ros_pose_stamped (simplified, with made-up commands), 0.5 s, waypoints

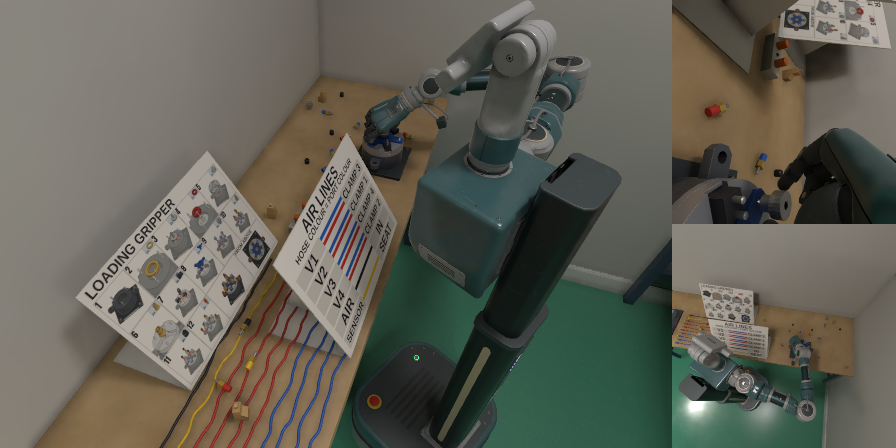R 498 -231 118, 55 -3 -84, 7 100 2, 16, tips 15 25 124, 15 69 126, 7 43 70, -10 40 62, -22 40 57. Base. Camera -187 590 884, 49 -48 -73, -70 -72 0
pose: {position: {x: 0.4978, y: -0.2310, z: 0.1183}, orientation: {x: 0.037, y: 0.958, z: -0.003, w: 0.286}}
gripper: {position: 0.0164}
thumb: {thumb_x: 0.0147, thumb_y: 0.0249, thumb_z: 0.1241}
index: {index_x: 0.0152, index_y: 0.0695, index_z: 0.1257}
middle: {middle_x: 0.0066, middle_y: 0.0432, middle_z: 0.0704}
ring: {ring_x: -0.0096, ring_y: 0.0403, ring_z: 0.0623}
little: {little_x: -0.0218, little_y: 0.0398, little_z: 0.0573}
base: {forward: 0.0000, left: 0.0000, turn_left: 0.000}

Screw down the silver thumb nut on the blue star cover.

pose: {position: {x: 0.4985, y: -0.2302, z: 0.1199}, orientation: {x: 0.038, y: 0.982, z: -0.001, w: 0.184}}
gripper: {position: 0.0162}
thumb: {thumb_x: 0.0149, thumb_y: 0.0248, thumb_z: 0.1241}
index: {index_x: 0.0151, index_y: 0.0684, index_z: 0.1257}
middle: {middle_x: 0.0066, middle_y: 0.0429, middle_z: 0.0738}
ring: {ring_x: -0.0096, ring_y: 0.0403, ring_z: 0.0650}
little: {little_x: -0.0215, little_y: 0.0397, little_z: 0.0584}
base: {forward: -0.0001, left: 0.0002, turn_left: 0.000}
